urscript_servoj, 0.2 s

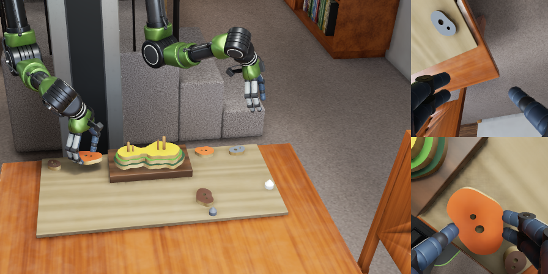R joints -21 5 97 38 -112 72, 433 -18 62, 9 4 -100, 75 -66 4, 50, tips 0 -33 145, 12 34 146, -12 34 146. L joints 39 1 117 -44 -110 -82, 351 543 165, 20 24 -95, -86 51 -5, 71, tips 0 44 145, 12 -43 147, -12 -43 147. Torso joints 645. Camera 1977 28 1096, -83 17 -54, 18 98 4
servoj([-0.3621, 0.0828, 1.6885, 0.6692, -1.9555, 1.2554]) # right
rq_move(153) # right
set_thumb([0.000, -0.033, 0.145]) # right
set_index([0.012, 0.034, 0.146]) # right
set_middle([-0.012, 0.034, 0.146]) # right
servoj([0.6837, 0.0248, 2.0391, -0.7619, -1.9219, -1.4233]) # left
rq_move(112) # left
set_thumb([0.000, 0.044, 0.145]) # left
set_index([0.012, -0.043, 0.147]) # left
set_middle([-0.012, -0.043, 0.147]) # left
set_torso([0.645])

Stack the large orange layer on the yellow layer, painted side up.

servoj([-0.4033, 0.0121, 1.8428, 0.5976, -1.9561, 0.9644]) # right
rq_move(183) # right
set_thumb([0.000, -0.020, 0.142]) # right
set_index([0.012, 0.024, 0.144]) # right
set_middle([-0.012, 0.023, 0.144]) # right
servoj([0.6831, 0.0247, 2.0389, -0.7627, -1.9212, -1.4226]) # left
set_thumb([0.000, 0.045, 0.145]) # left
set_index([0.012, -0.044, 0.147]) # left
